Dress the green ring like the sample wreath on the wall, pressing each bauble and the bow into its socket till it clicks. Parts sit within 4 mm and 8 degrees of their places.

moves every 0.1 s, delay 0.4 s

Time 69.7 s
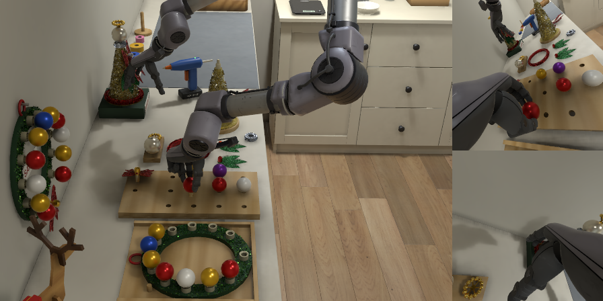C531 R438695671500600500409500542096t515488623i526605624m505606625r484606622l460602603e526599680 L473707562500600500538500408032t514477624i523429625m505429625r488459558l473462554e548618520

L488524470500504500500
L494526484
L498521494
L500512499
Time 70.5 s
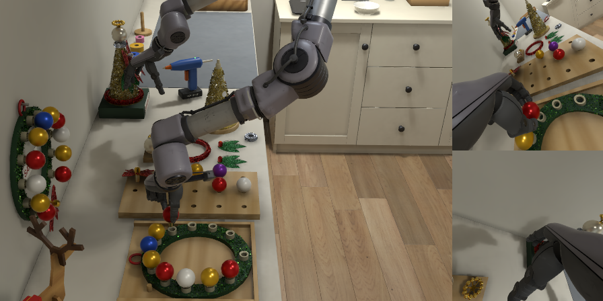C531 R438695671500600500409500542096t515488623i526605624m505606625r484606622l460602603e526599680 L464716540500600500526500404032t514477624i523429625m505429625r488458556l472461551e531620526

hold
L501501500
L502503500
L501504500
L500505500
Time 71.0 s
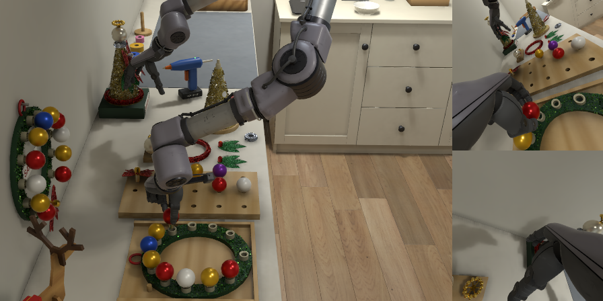C531 R438695671500600500409500542096t515488623i526605624m505606625r484606622l460602603e526599680 L464716540500600500526500404032t514477624i523429625m505429625r488458556l472461551e531620526

L500506500
L500506500
L500506500
L500506500
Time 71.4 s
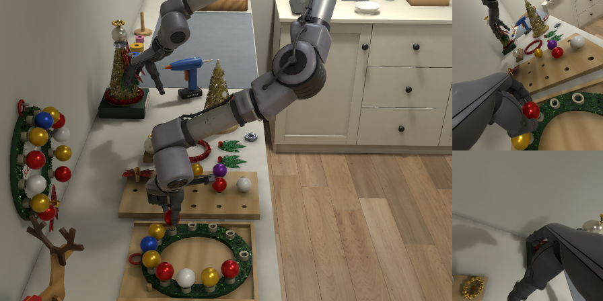C531 R438695671500600500409500542096t515488623i526605624m505606625r484606622l460602603e526599680 L464718540500600500526500404032t514477624i523429625m505429625r488458556l472461551e530621527

L500506500t504477493r500499499l500499500
L501506500
L501508500
L501499500
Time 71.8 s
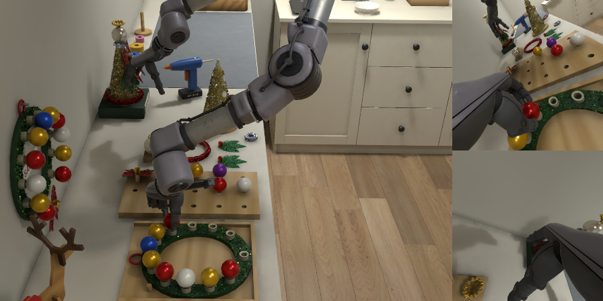C531 R438694671500600500409500542096t515488623i526605624m505606625r484606622l460602603e526599680 L464720540500600500526500404032t514477624i523429625m505429625r488458556l472461551e529622530

hold
hold
L500500500
hold
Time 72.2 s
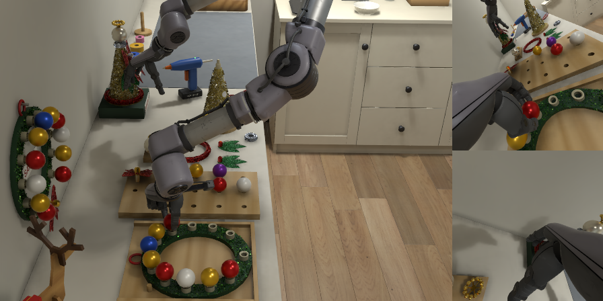C531 R438695671500600500409500542096t515488623i526605624m505606625r484606622l460602603e526599680 L464720540500600500526500403032t515476624i523429625m505429625r488457555l472460551e529622530

hold
L501499500
L501498500
hold
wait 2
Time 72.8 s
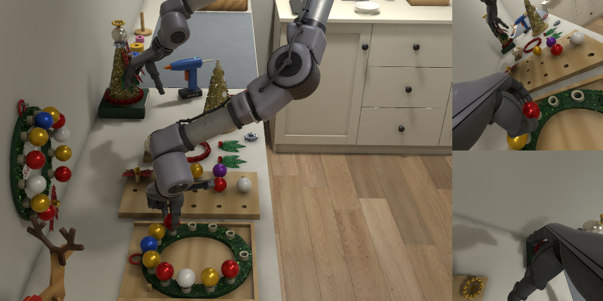C531 R438694671500600500409500542096t515488623i526605624m505606625r484606622l460602603e526599680 L464720540500600500526500404032t515476624i523429625m505429625r488457555l472460551e529622530

L500500500t501488498i500506499m500505499
L500501500t501500500i500501500m500501500
L500500500t500501500i500499500m500499500
L500496500
L501486500t500500499i500499500m500499500
L504477503500501500500t500501500i500499500m500499500
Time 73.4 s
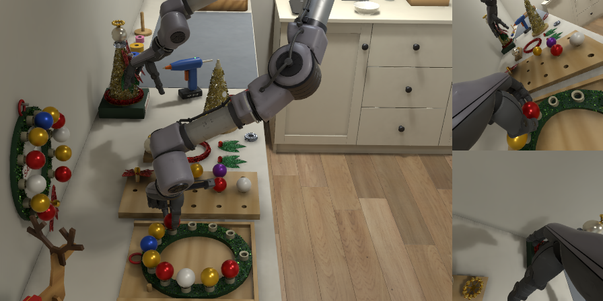C531 R438694671500600500409500542096t515488623i526605624m505606625r484606622l460602603e526599680 L464720540500600500526500404034t515477624i523428625m505429625r488457555l472460551e529622530

L514475513500503500500t500505500i500495500m500495500r500501503l500501502
L524479525500507500500t500506501i501494500m500494500r500503506l500501504
L531489532500512500500r500502507l500501504
L532497534500516500500i500498500r500502506l500501505
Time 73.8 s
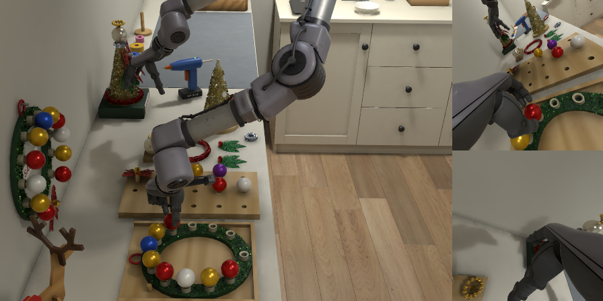C531 R438694671500600500409500542096t515488623i526605624m505606625r484606622l460602603e526599680 L464715540500600500526500403036t515478624i523427625m505428625r488457555l472460551e532619524

L533502535501517499500r500500505l500501504
L533503535501518499500l500501504
L533503533500518500500r500500502l500501502
L532503533500518500500
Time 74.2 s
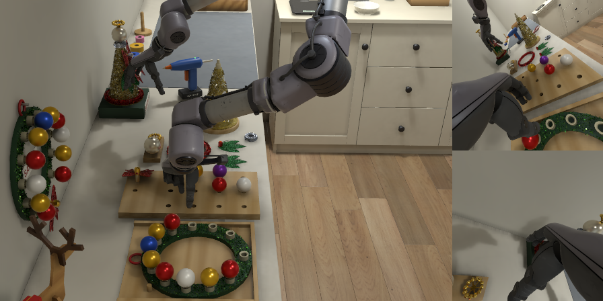C531 R438695671500600500409500542096t515488623i526605624m505606625r484606622l460602603e526599680 L477709552499600499510499401048t515484625i523422625m505422625r489460562l473461556e542615518

L533503534501518499500
L532503534501517499500
L532503533500516500500
L530502531500514500500
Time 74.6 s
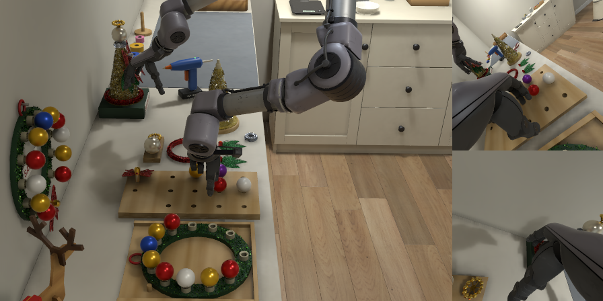C531 R438694671500600500409500542096t515488623i526605624m505606625r484606622l460602603e526599680 L491710566499600499484499401048t515485625i523422625m505422625r489460566l473462559e551621522

L523502524500509500500
L515501516500504500500
L508500509
hold
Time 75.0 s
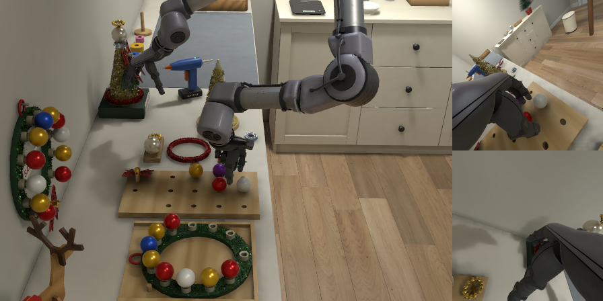C531 R438695671500600500409500542096t515488623i526605624m505606625r484606622l460602603e526599680 L505711579500600500461500408048t515484625i523422625m505422625r489460566l473462559e561629532

hold
hold
L500507500
L500515500
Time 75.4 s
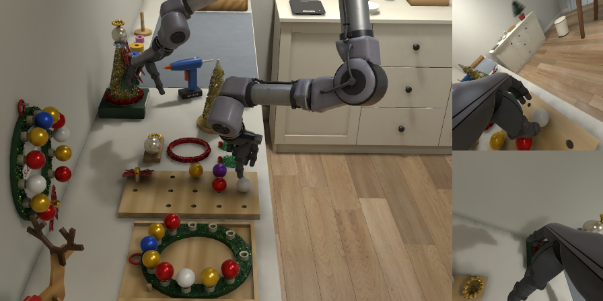C531 R438695671500600500409500542096t515488623i526605624m505606625r484606622l460602603e526599680 L510712583499600500458500409048t515484625i523422625m505422625r489460566l473462559e565631536

L500521501
L499524500t500498500i500502500m500502500
L500521500t500494500i500505500m500505500
L500514500t500491500i499508500m500508500
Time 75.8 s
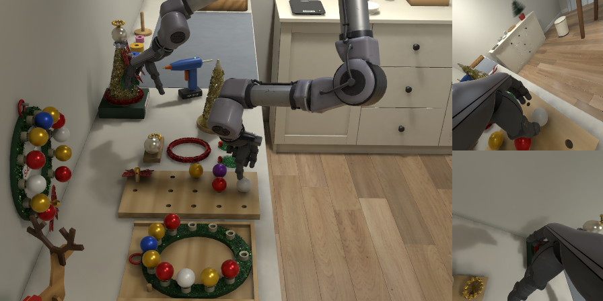C531 R438695671500600500409500542096t515488623i526605624m505606625r484606622l460602603e526599680 L510715583500600500458500409048t515484625i523422625m505422625r489460566l473462559e565632538

L500507500t500493500i499510500m500510500
Lt500495500i500505500m500505500
Lt500495499i500501500m500501500
Lt501484496i500504499m500504498r500500498l500500498
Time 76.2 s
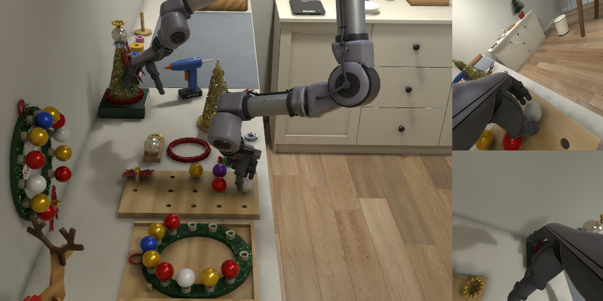C531 R438695671500600500409500542096t515488623i526605624m505606625r484606622l460602603e526599680 L510723583500600500458500409039t515480625i523426625m505426625r489460566l473462559e563635544

L500499499t502476493i499509497m500508496r500500497
L500496499t502476493i499512497m500511496l500500497
L500488500t502476493i499514497m500513496r500500497
L499479499r500500497l500500498
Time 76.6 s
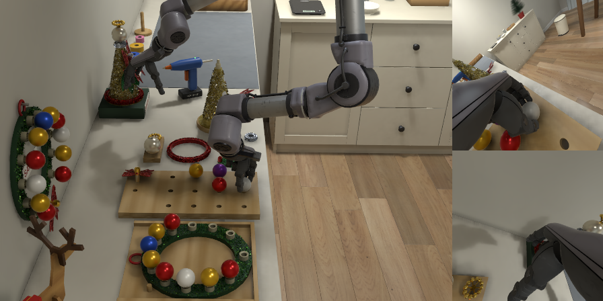C531 R438695671500600500409500542096t515488623i526605624m505606625r484606622l460602603e526599680 L509723584500600500458500409034t515478625i523428626m505428626r489460565l473462559e563635544

L496470495l500500498
L491463488t503476493r500500497l500500498
L483467478
L475475469r500499497l500499498
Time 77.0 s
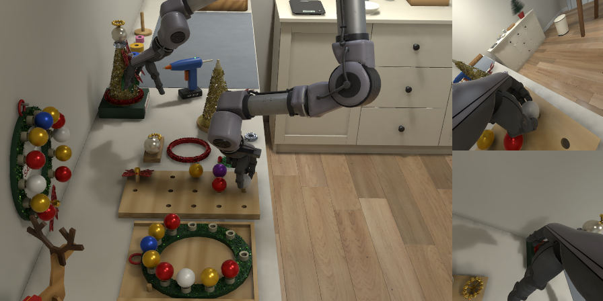C531 R438695671500600500409500542096t515488623i526605624m505606625r484606622l460602603e526599680 L509719583499600500458500409033t514476624i523429625m505428625r489460561l473462556e564634541

L470487463500500499500
L469495461
L468499460r500499499l500499498
L468501460
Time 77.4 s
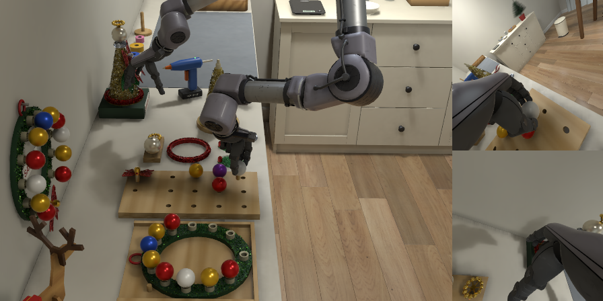C531 R438695671500600500409500542096t515488623i526605624m505606625r484606622l460602603e526599680 L502705575499600500458500409033t514476624i523429626m505429625r489460558l473462554e556624526

L468503461
L469507462r500499499l500499499
L474517467
L481525476
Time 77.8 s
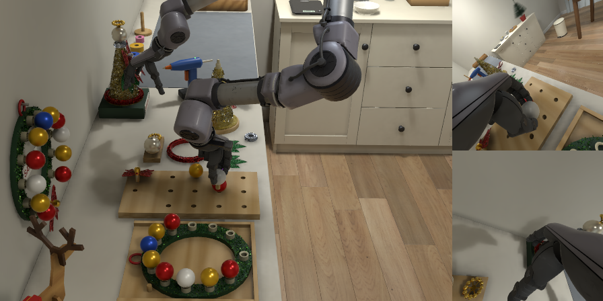C531 R438695671500600500409500542096t515488623i526605624m505606625r484606622l460602603e526599680 L488704559500600500458500409033t514476624i523429626m505429625r488458557l472461551e543617520

L490527488
L497521496
L501513500
hold
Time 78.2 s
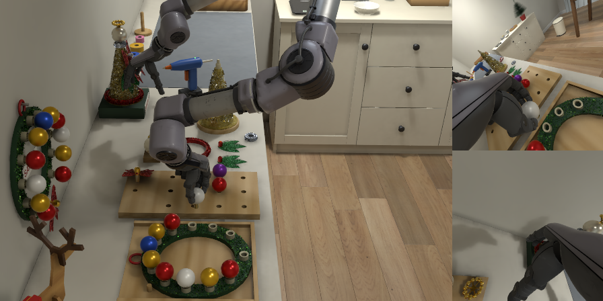C531 R438695671500600500409500542096t515488623i526605624m505606625r484606622l460602603e526599680 L477710545500600501458501409033t514476624i523429626m505429625r488457556l472460551e531621527

hold
L500500500
L500500499
L500502498503500500500
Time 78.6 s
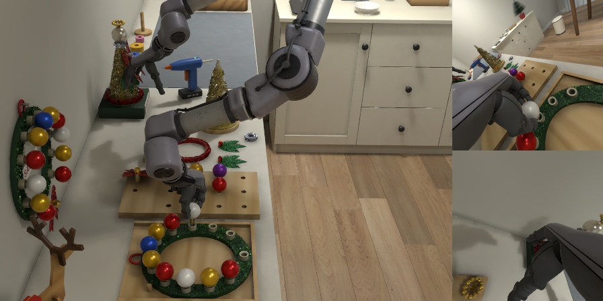C531 R438695671500600500409500542096t515488623i526605624m505606625r484606622l460602603e526599680 L476716544500600500458500409033t514476624i523429626m505429625r488457556l472460551e528624533

L500503497505500499500
L499504498504500499500
L499505500
L500506501
L501506500
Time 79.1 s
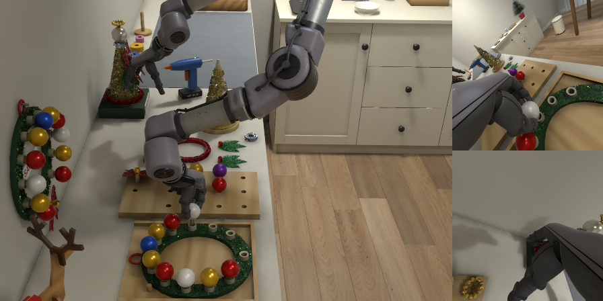C531 R438695671500600500409500542096t515488623i526605624m505606625r484606622l460602603e526599680 L476717544501600503458503409033t514476624i523429626m505429625r488457556l472460551e526624534

L500506500t504476493
L500506499
L500506500
L500506500
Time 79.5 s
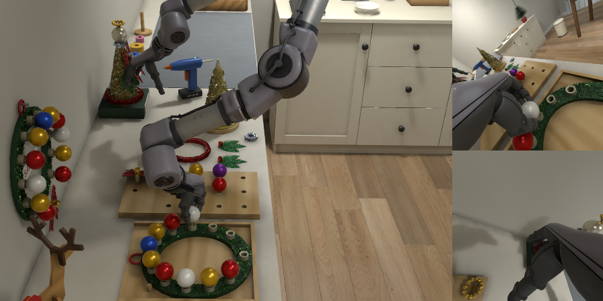C531 R438695671500600500409500542096t515488623i526605624m505606625r484606622l460602603e526599680 L476719544501600505458505409033t514476624i523429626m505429625r488457556l472460551e524625537

L501500500
hold
hold
hold
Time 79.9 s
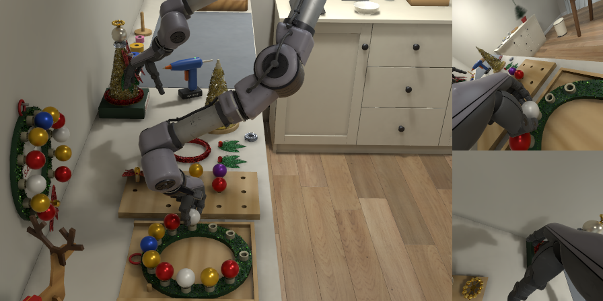C531 R438694671500600500409500542096t515488623i526605624m505606625r484606622l460602603e526599680 L475721544501600505458505409033t515476624i523429626m505429625r488457556l472460551e522625539

hold
hold
L500499500
L500498500
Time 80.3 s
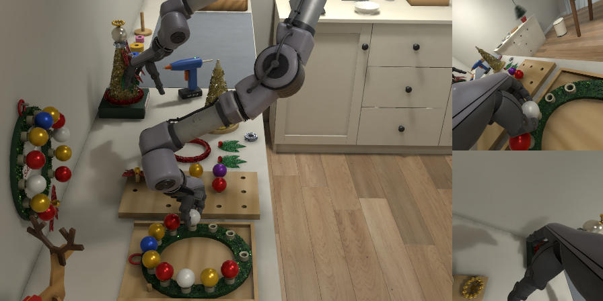C531 R438694671500600500409500542096t515488623i526605624m505606625r484606622l460602603e526599680 L476721544501600505458505409033t515476624i523429626m505429625r488457556l472460551e523625538

L500498500
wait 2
L500500500t502482495i499510497m500509497
L500501500t501494499i500503499m500503499
L500500500t500501500i500499500m500499500
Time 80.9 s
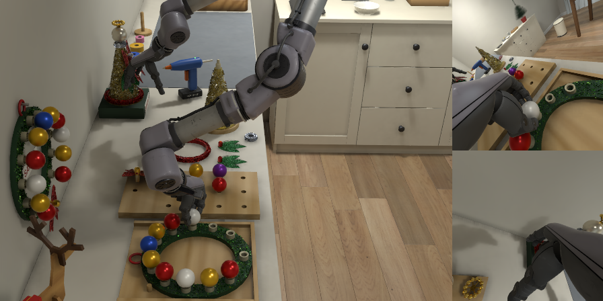C531 R438695671500600500409500542096t515488623i526605624m505606625r484606622l460602603e526599680 L476720544501600505458505409033t515476624i523429626m505429625r488457556l472460551e523625538

L500496500
L499486500i500499500m500499500
L499477504t500500499i500499500m500499500
L500475519500498500500t500503500i500497500m500497500r500501502l500501501
L501479536500496500500t500507500i501494500m500494500r500501505l500501504
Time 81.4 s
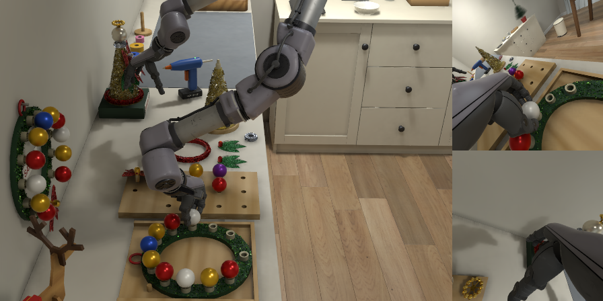C531 R438694671500600500409500542096t515488623i526605624m505606625r484606622l460602603e526599680 L476720544501600505458505409036t515479625i523427626m505427625r488457556l472460551e524625537

L501489548499493500500r500501505l501503505
L500498552499490500500i500497500m500497500r500501505l501502506
L500503554499489500500r500501505l500501505
L500503553499489500500r500501505
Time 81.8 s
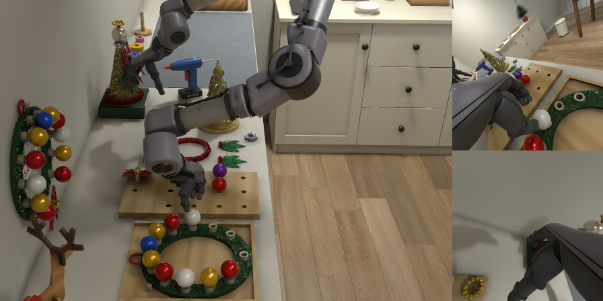C531 R438695671500600500409500542096t515488623i526605624m505606625r484606622l460602603e526599680 L476710551501600504461504408041t515481624i523425625m505425625r488458558l472461552e531622529

L500503552499489500500
L500503553499489501500l500500501
L500503552499490501500
L499503547499491500500
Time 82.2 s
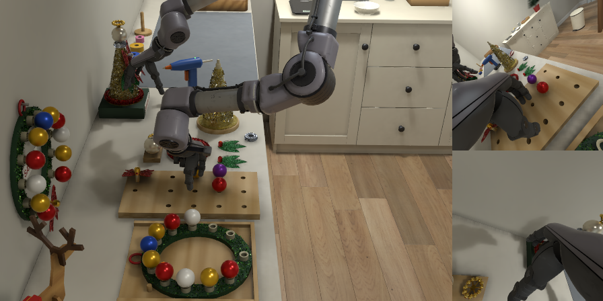C531 R438695671500600500409500542096t515488623i526605624m505606625r484606622l460602603e526599680 L477710574501600502475502403048t515485624i523422625m505422625r489460564l473463558e539629536

L499502536499494500500
L500501524
L500500512
L500500504
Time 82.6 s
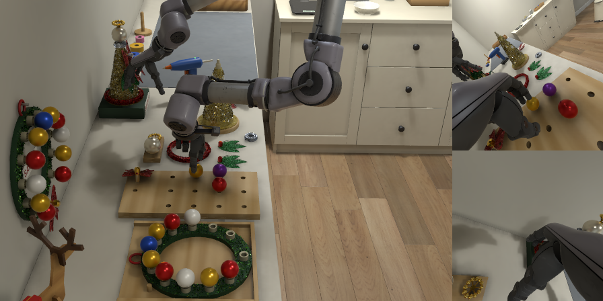C531 R438695671500600500409500542096t515488623i526605624m505606625r484606622l460602603e526599680 L477712595500600500490500401048t515485624i523422625m505422625r489460566l473463559e545638551

hold
hold
L500507500
L500515500
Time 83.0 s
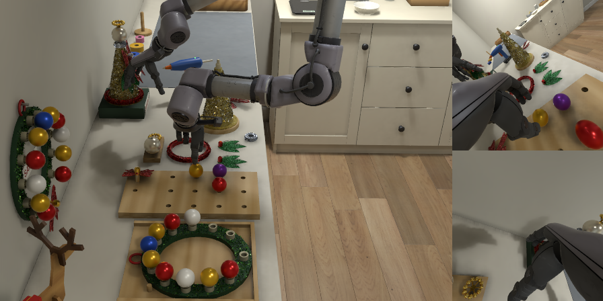C531 R438694671500600500409500542096t515488623i526605624m505606625r484606622l460602603e526599680 L478712602500600500492500400048t515485624i523422625m505422625r489460566l473463559e546640557

L500521500
L500523499t500498500i500502500m500502500
L500520500t500495500i499505500m500505500
L501514500t500491500i499509500m500508500
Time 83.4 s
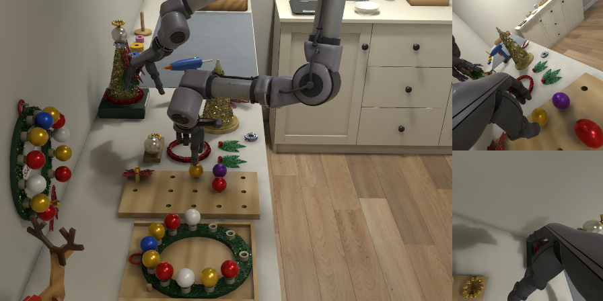C531 R438695671500600500409500542096t515488623i526605624m505606625r484606622l460602603e526599680 L478715602500600500491500400048t515485624i523422625m505422625r489460566l473463559e546641558

L500507500t500490500m500510500
Lt500495499i500503499m500503499
Lt501487497i500506498m500505498r500500497l500500498
Lt502477493i499510497m500509496
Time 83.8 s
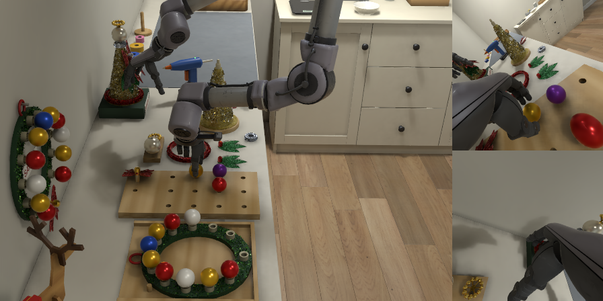C531 R438695671500600500409500542096t515488623i526605624m505606625r484606622l460602603e526599680 L478723601500600500491500400039t515480624i523426626m505426625r489460566l473463559e544641562

L500499500t502477494m500510497r500500497l500500497
L500496500t502477494i499512498m500512497r500500497
L500487500m500512496l500500498
L500477498r500500497l500500498
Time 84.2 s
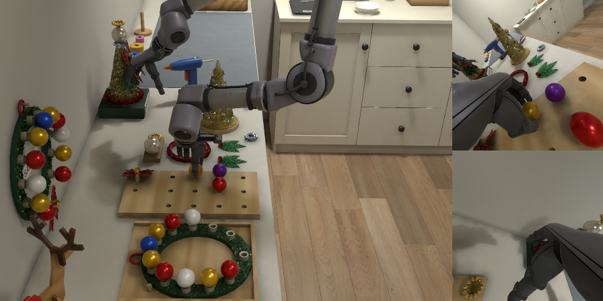C531 R438695671500600500409500542096t515488623i526605624m505606625r484606622l460602603e526599680 L478724601500600500491500400033t515477624i523429625m505428625r489460564l473462558e543641562

L501466490500498500500i499512497r500500497l500500498
L504461480500495500500
L508467465500491500500r500499497l500499498
L511480455501487500500
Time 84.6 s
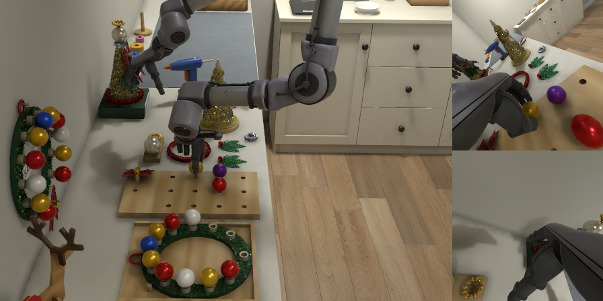C531 R438695671500600500409500542096t515488623i526605624m505606625r484606622l460602603e526599680 L478718601500600500492500400033t515477624i523429625m505429625r489460561l473462555e545641559

L512490447501484499500
L512496446501484499500r500499499l500499498
L512499445500484500500
L512501444500484500500
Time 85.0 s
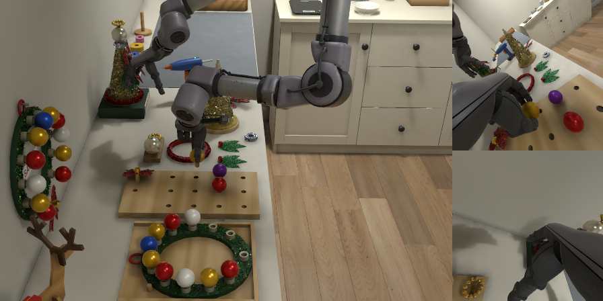C531 R438694671500600500409500542096t515488623i526605624m505606625r484606622l460602603e526599680 L480705588499600499504499400033t515477624i523429625m505429625r488459557l473462553e551633538

L512502447500485500500
L512505448500486501500
L510515453500490501500
L508525462500494500500
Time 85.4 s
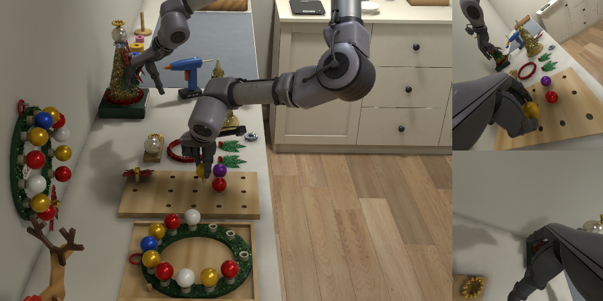C531 R438695671500600500409500542096t515488623i526605624m505606625r484606622l460602603e526599680 L484704565500600500527500404033t515477624i523429625m505429625r488458556l472461551e552613515

L505527478500497500500
L502522492
L500513499
hold
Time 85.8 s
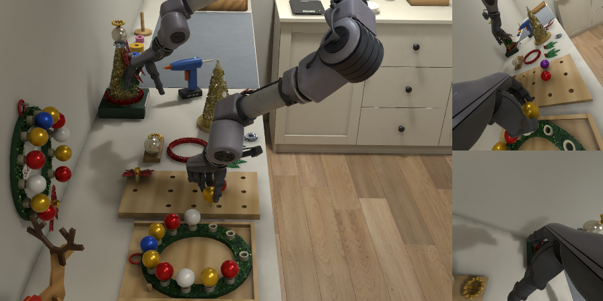C531 R438695671500600500409500542096t515488623i526605624m505606625r484606622l460602603e526599680 L488710545500600500542500409033t515477624i523429625m505429625r488458556l472461551e550604508

hold
L501500500
hold
L501502500
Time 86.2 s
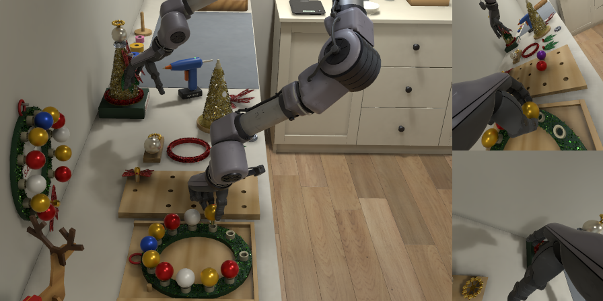C531 R438694671500600500409500542096t515488623i526605624m505606625r484606622l460602603e526599680 L488716543500600500543500410033t515477624i523429625m505429625r488458556l472461551e552609512

L501503500
L501504500
L501505500
L500506500
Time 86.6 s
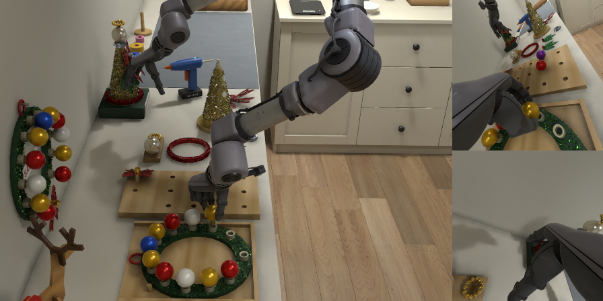C531 R438695671500600500409500542096t515488623i526605624m505606625r484606622l460602603e526599680 L489716542500600500543500409033t515477624i523429625m505429625r488458556l472461551e552609512

L500506500
L500506500
L500506500
L500506500
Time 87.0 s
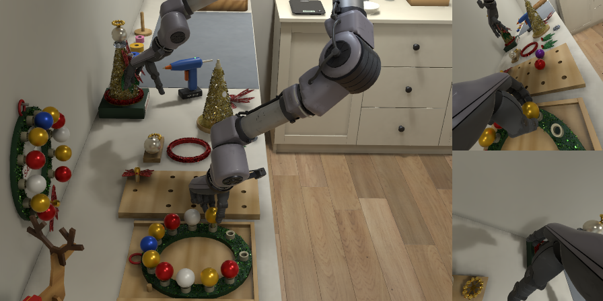C531 R438695671500600500409500542096t515488623i526605624m505606625r484606622l460602603e526599680 L489719543500600500543500409033t515477624i523429625m505429625r488458556l472461551e552611514

L501506500
L500500500
L501499500
hold
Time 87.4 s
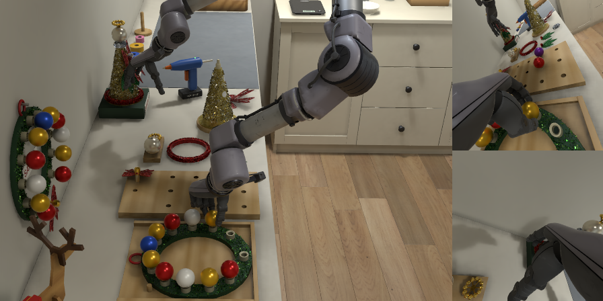C531 R438694671500600500409500542096t515488623i526605624m505606625r484606622l460602603e526599680 L489720542500600500543500409033t515477624i523430625m505429625r488458556l472461551e552613515

hold
hold
hold
L500499500
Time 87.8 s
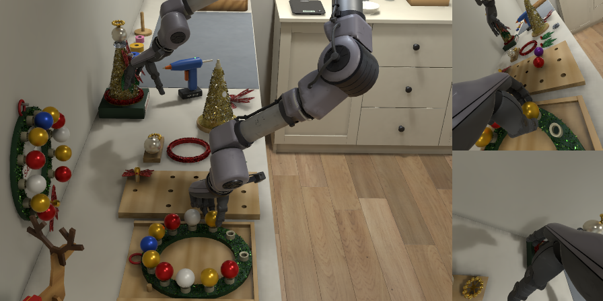C531 R438695671500600500409500542096t515488623i526605624m505606625r484606622l460602603e526599680 L489720542500600500543500409033t515477624i523430625m505429625r488458556l472461551e552613515

L500498500
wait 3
L500500500t501488498i500506499m500506499
L500501500t501500500i500501500m500501500
L500500500t500501500i500499500m500499500
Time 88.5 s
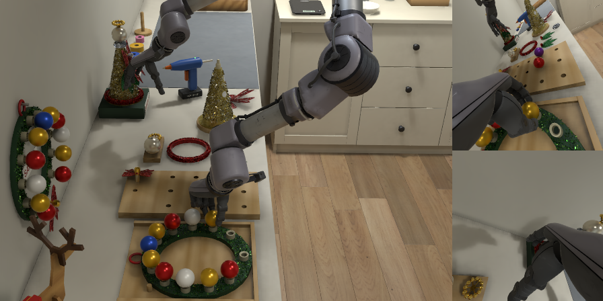C531 R438694671500600500409500542096t515488623i526605624m505606625r484606622l460602603e526599680 L489720542500600500543500409033t515477624i523430625m505429625r488458556l472461551e552613515

L500496500
L500485501t500500499i500499500m500499500
L501476505500499500500t500501500i500499500m500499500
L502476519500495500500t500505500i500495500m500495500r500501502l500501502
L504481535500490499500t500506500i501494500m500494500r500501505l500501505
L504490544501486500500t500505500r500501505l500501506
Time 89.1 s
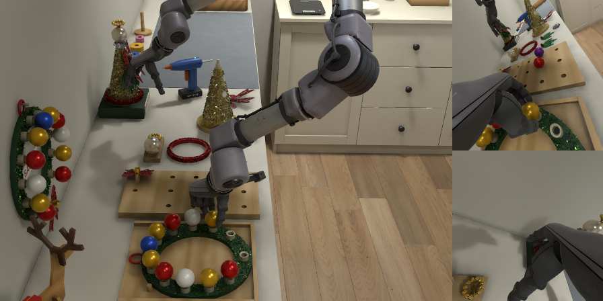C531 R438695671500600500409500542096t515488623i526605624m505606625r484606622l460602603e526599680 L489719543500600500543500410036t515479624i523428625m505428625r488458556l472461551e552611513

L503498544501483501500m500498500r500501506l500501505
L502503543500481501500r500501505l500501504
L502504544500480500500r500501504
L503504543500481500500
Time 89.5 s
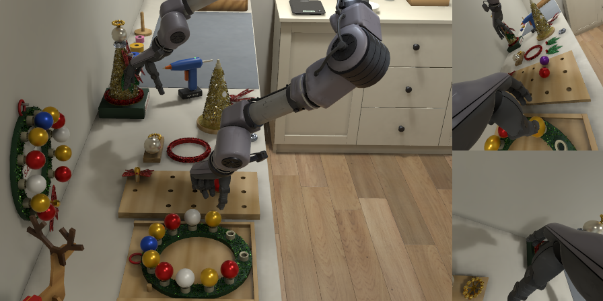C531 R438695671500600500409500542096t515488623i526605624m505606625r484606622l460602603e526599680 L490710553501600500551499414045t515483624i523423625m505423625r488459559l473462554e560609512

L503503541499483500500r500500501
L502502533499488501500
L501502524500494501500
L501502512500498500500
